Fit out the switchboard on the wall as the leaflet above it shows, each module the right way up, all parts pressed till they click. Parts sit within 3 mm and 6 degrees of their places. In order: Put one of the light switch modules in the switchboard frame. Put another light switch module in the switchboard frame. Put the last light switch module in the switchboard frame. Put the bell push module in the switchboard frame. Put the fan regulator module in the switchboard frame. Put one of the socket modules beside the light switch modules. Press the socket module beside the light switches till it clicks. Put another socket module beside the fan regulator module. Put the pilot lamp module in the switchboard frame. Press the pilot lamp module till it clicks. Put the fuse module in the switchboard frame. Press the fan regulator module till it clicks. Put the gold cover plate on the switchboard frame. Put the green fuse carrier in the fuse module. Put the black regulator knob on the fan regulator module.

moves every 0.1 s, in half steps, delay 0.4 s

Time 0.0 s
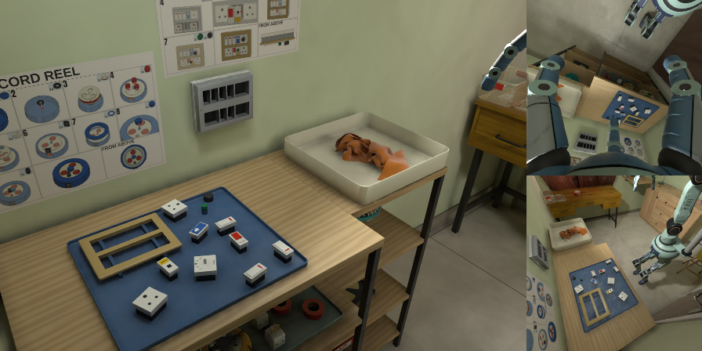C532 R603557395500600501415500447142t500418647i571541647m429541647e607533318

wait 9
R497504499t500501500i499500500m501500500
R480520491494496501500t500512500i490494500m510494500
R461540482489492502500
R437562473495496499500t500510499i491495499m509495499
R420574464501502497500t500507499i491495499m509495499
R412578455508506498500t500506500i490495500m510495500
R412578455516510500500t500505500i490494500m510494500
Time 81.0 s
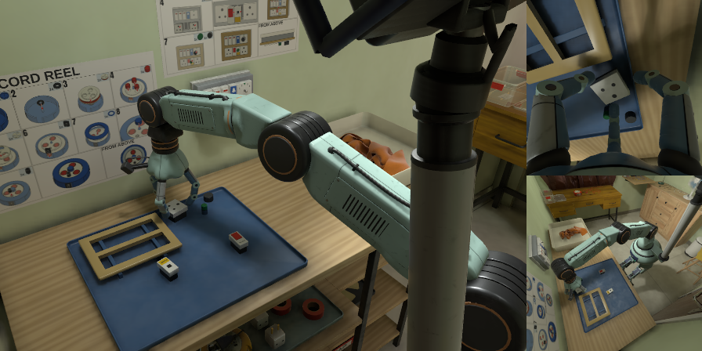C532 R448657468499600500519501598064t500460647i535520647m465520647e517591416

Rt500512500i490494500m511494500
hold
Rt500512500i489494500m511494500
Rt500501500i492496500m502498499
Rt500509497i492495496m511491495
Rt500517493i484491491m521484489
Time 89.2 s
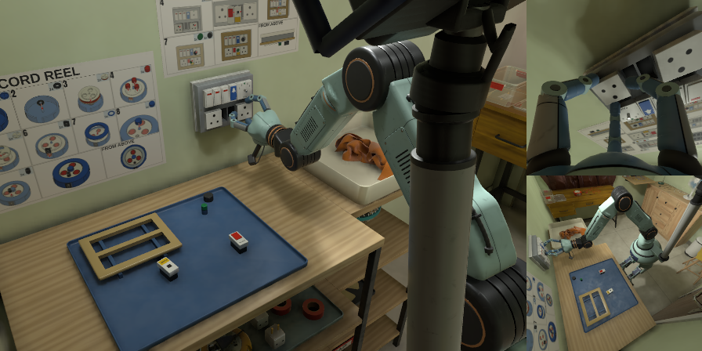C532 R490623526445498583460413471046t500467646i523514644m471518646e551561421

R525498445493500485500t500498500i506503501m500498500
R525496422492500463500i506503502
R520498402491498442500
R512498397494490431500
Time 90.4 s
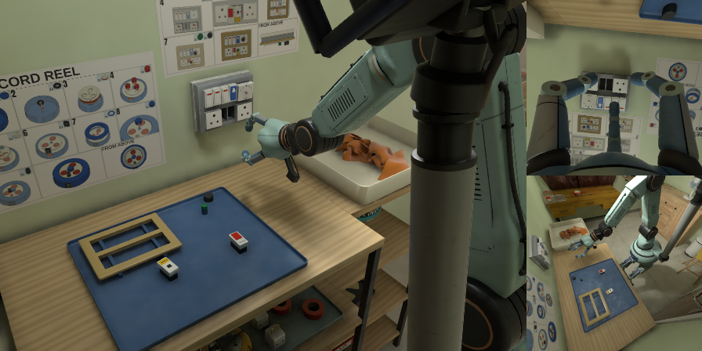C532 R498624484450548572414467461054t500465647i530518647m470517646e566537388

R481512430488442456500
R475514431484442463500
R474522427481434465500
R475532424478426467500
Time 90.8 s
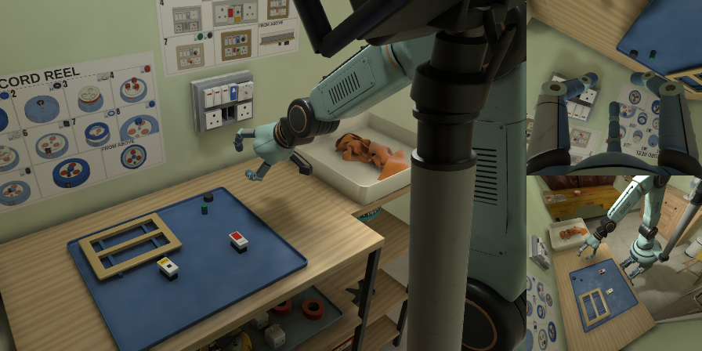C532 R496627469453570554423498436054t500465647i530518647m470517646e570534381

R473550420471418471500
R473570425466420474500
R478576443467438480500
R487568471476466487500
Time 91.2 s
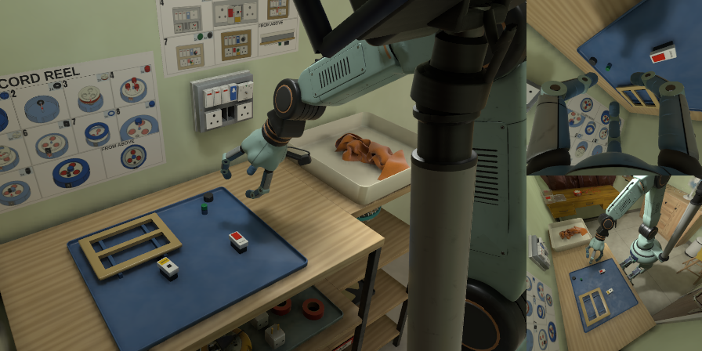C532 R492632452458587524462507408054t500465647i530518647m470517646e570534381

R494544487486486492500
R498518497495496499500
R500504500
hold
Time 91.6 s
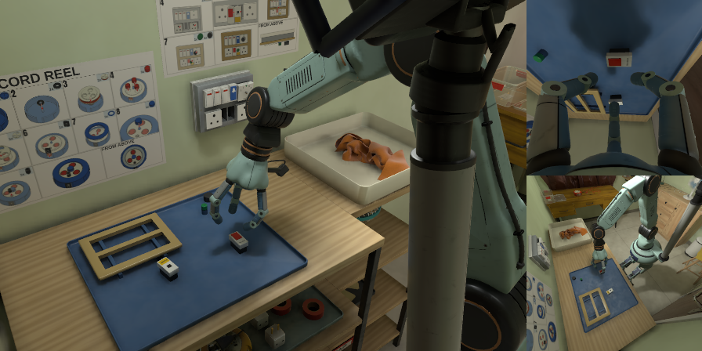C532 R487646437471595486510488401054t500465647i530518647m470517646e558541393

hold
R502514499t500498500i502501500m498501501
R502526499502498499500t500496500i503502500m496502501
R500528500
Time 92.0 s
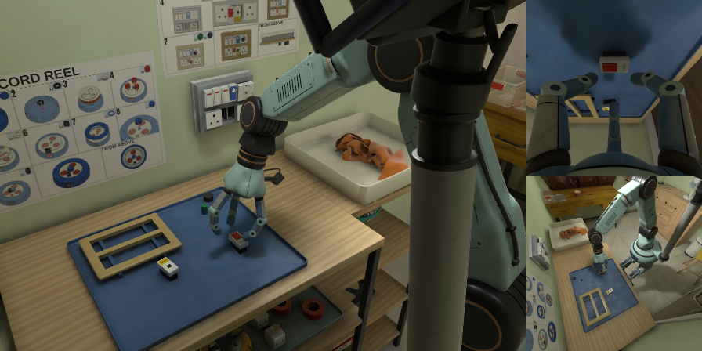C532 R487650436474594481514484402054t500465647i530518647m470517646e554544397

R500522500
R502516499
R500510500
hold
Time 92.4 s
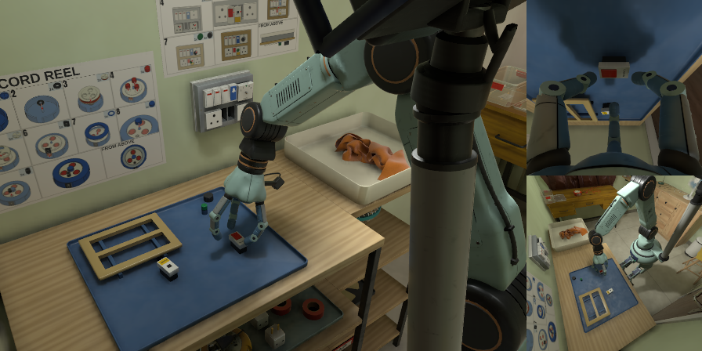C532 R487654436474595481515484402059t500462647i532519647m468519647e553545398

R500502500
hold
hold
hold
